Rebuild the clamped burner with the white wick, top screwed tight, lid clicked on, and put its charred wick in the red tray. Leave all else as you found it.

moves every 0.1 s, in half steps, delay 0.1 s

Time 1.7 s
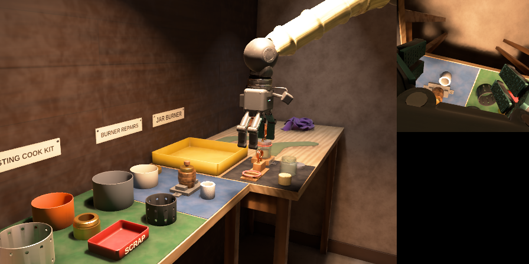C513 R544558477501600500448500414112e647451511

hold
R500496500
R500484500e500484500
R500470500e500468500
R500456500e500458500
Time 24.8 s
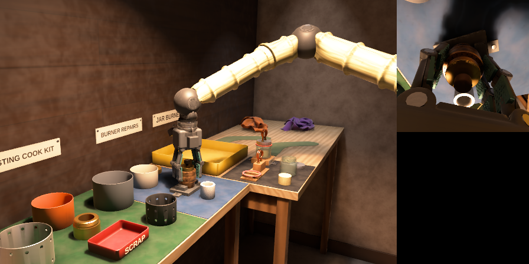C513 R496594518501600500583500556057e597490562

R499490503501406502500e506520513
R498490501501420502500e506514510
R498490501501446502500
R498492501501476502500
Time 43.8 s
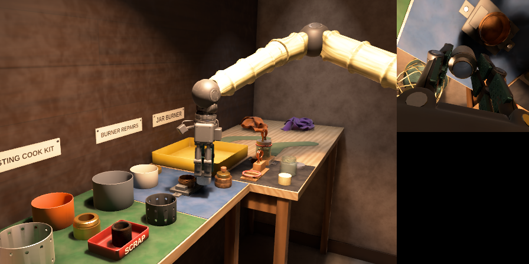C513 R508585507499600500517500599044e604487567

R445500552
R462504536
R480500517
hold
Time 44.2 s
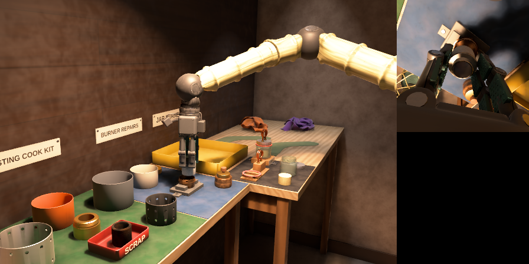C513 R496583518500600500517500599044e601490565

hold
hold
R502512499
R501524497
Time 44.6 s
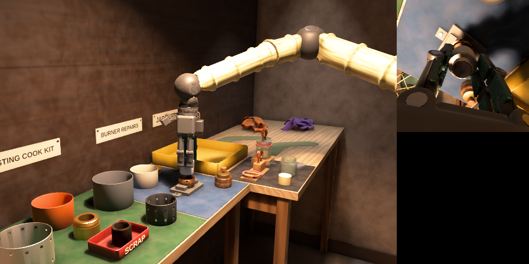C513 R495583519500600500517500599044e600490565

R499532498
R500532500
R500532500e495518503
R500530500500500500519e495518503
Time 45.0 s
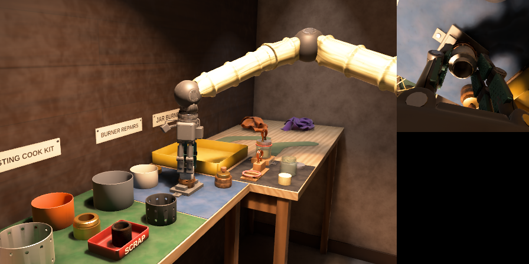C513 R496590519500600500517500599044e599493565

R500518500e497514502
R501506497
hold
hold
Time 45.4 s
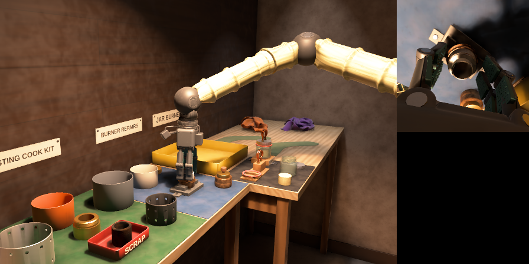C513 R495594519500600500517500599063e598495565

hold
R500478500
R503454501500500500503
R522440505500496500500
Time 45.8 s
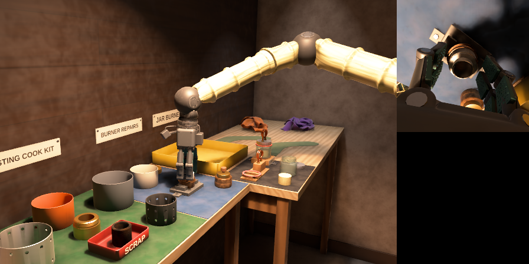C513 R496592519500600500517500599063e599494565

R545444511500492500507e548470524
R572468523500488500500e565484539
R590494530500486500505e578496547
R595508529499486498500e582502547
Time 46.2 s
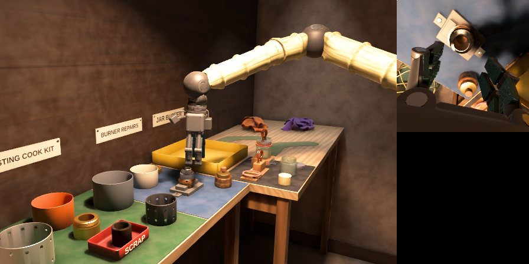C513 R505582521499600500511500599071e609488570

R587508525499486498503e576504541
R570506520502488499500e560506530
R549504514502492499500
R525504505
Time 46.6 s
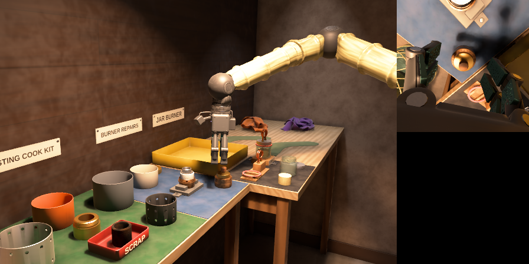C513 R523583527499600500501500600078e625489579

hold
R499500498
hold
R500502500
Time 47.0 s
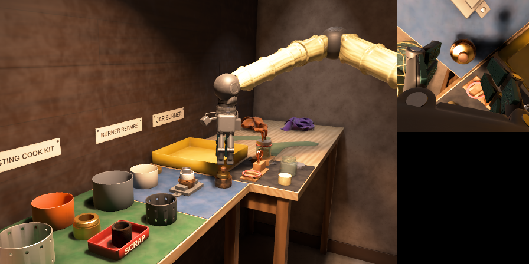C513 R526584528499600500500500600078e628489580

R500516500
R499532498499500498500
R499550498
R498560501e486528504
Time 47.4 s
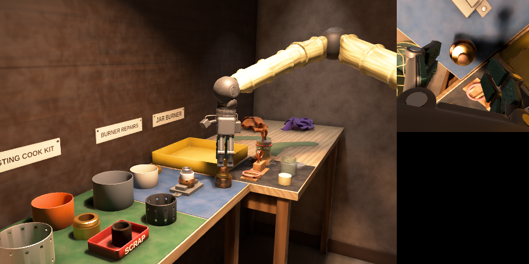C513 R526587528500600500500500600078e627490580

R498560501e486530504
R500554500e488524503
R500542500e488518500
R499530498e494514502
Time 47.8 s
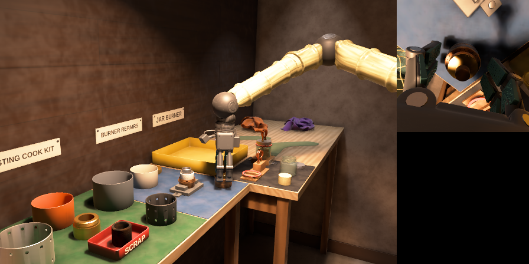C513 R526600528501600500500500600078e623496581

R502516499
hold
hold
R499498498500500500468
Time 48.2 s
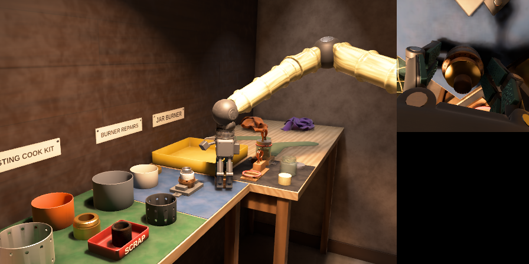C513 R526604528500600500500500600078e622498581

hold
hold
hold
hold
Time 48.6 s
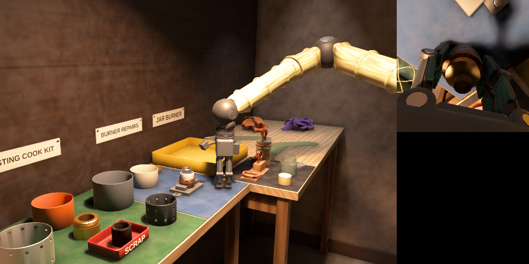C513 R526604528500600500500500600056e622498581

hold
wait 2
R500480500
R500456500
R499430498e519470500
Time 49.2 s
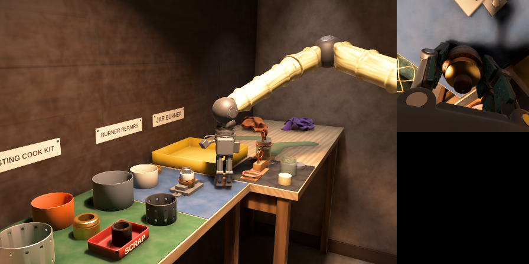C513 R526601528500600500500500600056e622497581

R495416496e517466496
R472420490e493468485
R446434482500498500500e464474473
R422464474502496499500e437488464
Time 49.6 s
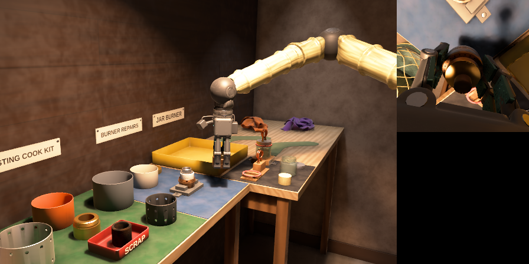C513 R520583526500600500499500600056e622489578

R408490468
R410504470501496502500
R419506474499496503500
R438504481
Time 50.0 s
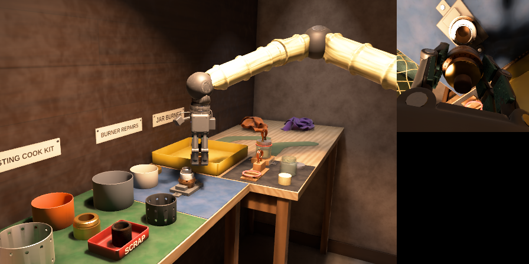C513 R503582521501600500497500600056e609489571

R457502485501498502500e464512480
R478500492e483510492
R493500497e496502498
hold
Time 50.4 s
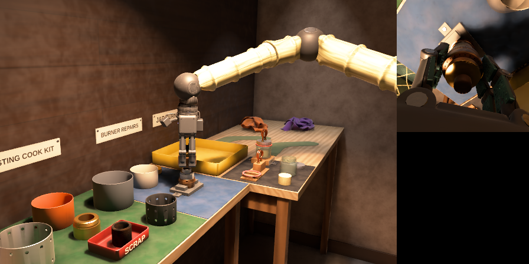C513 R495583519500600500496500600056e600491566

hold
R500520500
R500538500
R500544500
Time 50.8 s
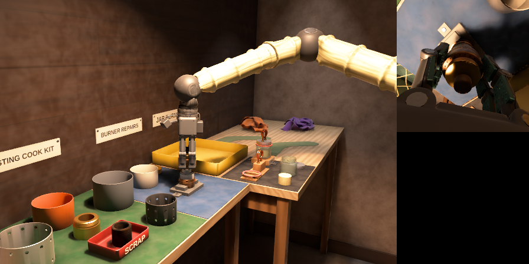C513 R495586519500600500496500600056e600491566

R500538500
R500532500
R502526499e495518503
R499516498
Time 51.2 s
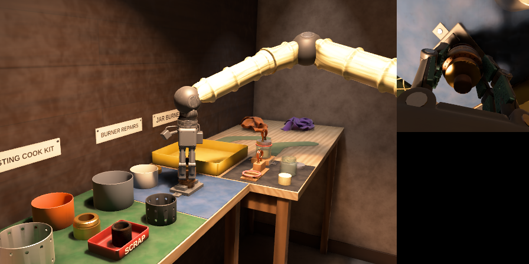C513 R495594519500600500495500600056e598495565

R500506500
hold
hold
R500502500500528500500
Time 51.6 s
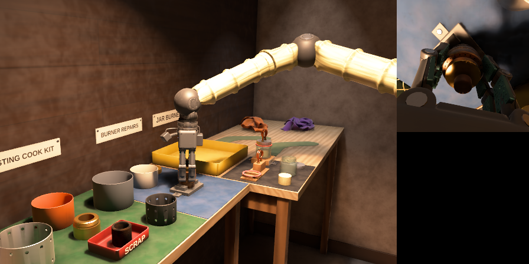C513 R495595519500600500496500600056e598496566

R500502500500560500500
R500502500500584500500e491454475
R500502500498600501500
R500502500498606501500
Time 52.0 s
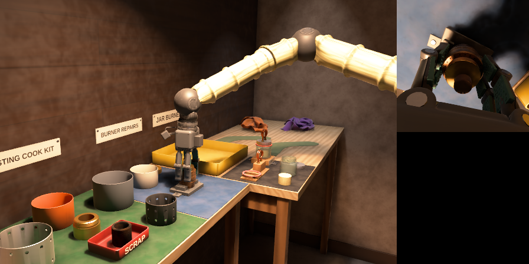C513 R495595519500600500542500591056e597491563

R500502500498606501500
R500502500498606501500e493472481
R500502500498606501500
R500502500498606501500e492472477
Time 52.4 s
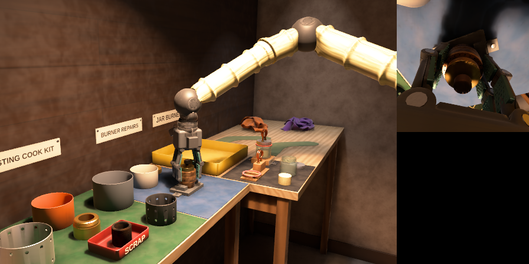C513 R495595519500600500594500534056e595483558

R498502501498610501500
R500502500498612501500e492468472
R500502500498610501500
R500502500498610501500
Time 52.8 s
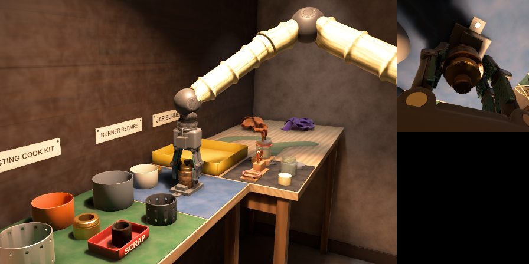C513 R495595519500600500589500454056e593476552

R500500500498612501500e487462461
R500500500498612501500
R500500500498610501500
R500500500498610501500e484464449
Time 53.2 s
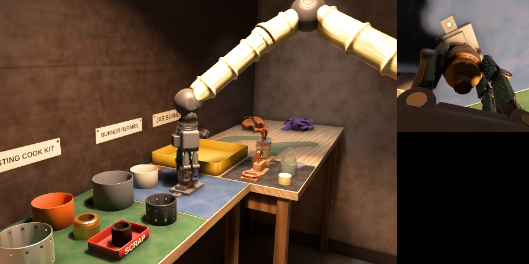C513 R495595519500600500526500404056e590467543

R500500500500612500500
R500500500498612501500e480468444
R500500500498610501500
R500500500498598501500
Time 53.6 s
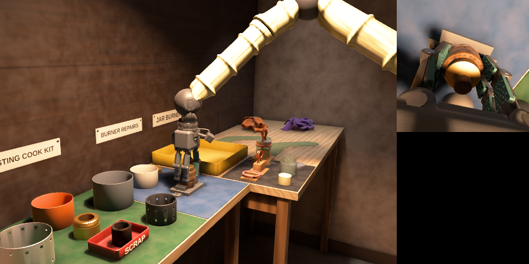C513 R496595519500600500446500416056e586459531

R500500500498582501500e485482455
R498500501498552501500
R498500501498520501500
hold
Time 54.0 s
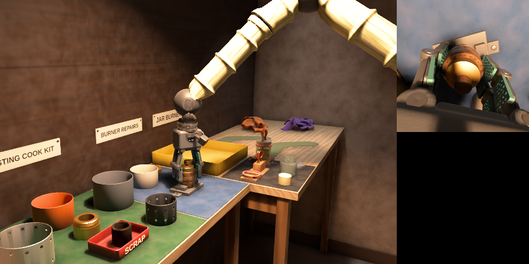C513 R496595519500600500412501452056e583455521

hold
R498500501498500501516
hold
hold
hold
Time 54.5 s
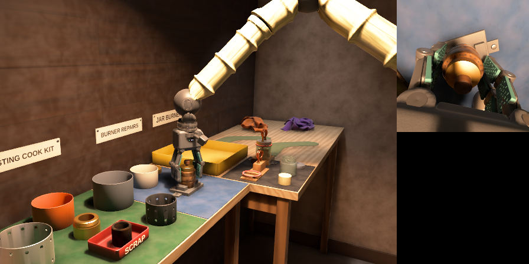C513 R495595519500600500412500453071e583455521

R501498497500492500500
R501498497500472500500
R500500500500446500500
R500500500500416500500e516522551
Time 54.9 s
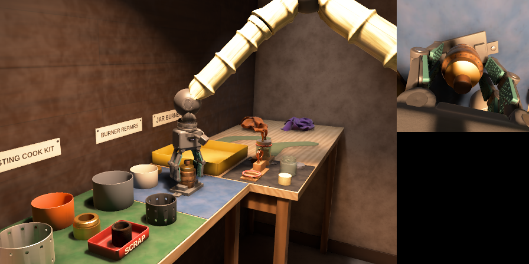C513 R495595518500600500416500445072e584456522

R500500500503398501500e521530563
R502500499503390501500
R502500499500390500500
R500500500500390500500
